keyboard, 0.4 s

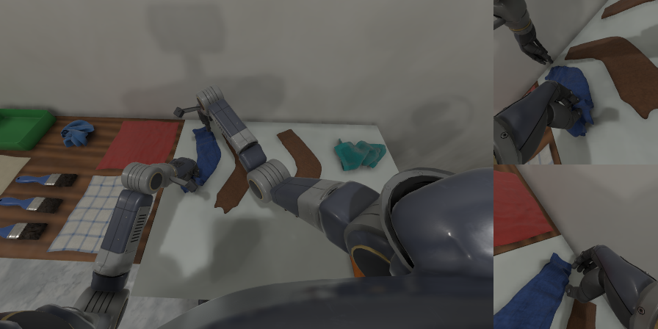R -170 562 563, 0 100 1, -42 -1 91, 36, tips 15 21 124, 21 72 126, 4 72 125, -13 73 122, -27 75 110. L -195 587 311, 0 100 0, -28 0 -96, 0, tips 19 -47 121, 22 -61 126, 4 -55 124, -13 -53 122, -27 -55 110. Base. Head -17 57. Camera 1432, 0 84 54, 100 0 0

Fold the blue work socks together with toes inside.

R> d62 r20 s12 j1 L> d4 r20 w14 q3 thumb 0 -2 -1 index 0 1 1 middle 0 1 0 ring 0 1 0 little 0 1 0
